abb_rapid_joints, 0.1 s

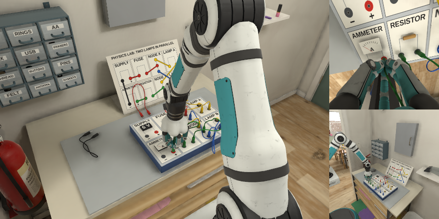R joints 16 32 117 0 31 141, 504 -124 97, 0 0 -100, -92 -40 0, 1, tips 0 -7 146, 9 -2 146, 5 8 147, -5 8 146, -8 -2 146. Torso joints 729. Base. Camera -35 255 811, 66 -41 -63, -52 -85 1
MoveAbsJ [15.6,31.7,117.4,-0.1,30.7,141.0], vmax, fine, tool0;
g_MoveTo 1.4;
Set_thumb [0.0,-7.4,146.3];
Set_index [8.6,-1.7,146.3];
Set_middle [5.2,7.9,146.6];
Set_ring [-4.8,7.9,146.2];
Set_little [-7.7,-2.2,146.0];
Set_torso [728.9];
Set_base [0.0,0.0,0.0];

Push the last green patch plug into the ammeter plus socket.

MoveAbsJ [15.6,32.8,117.4,-0.1,29.8,141.0], vmax, fine, tool0;
g_MoveTo 0.0;
Set_thumb [0.0,-4.0,143.8];
Set_index [1.7,0.1,142.6];
Set_middle [0.2,-1.1,141.7];
Set_ring [-1.4,-1.2,142.8];
Set_little [-1.8,-1.2,143.5];
Set_base [-0.1,0.0,0.0];
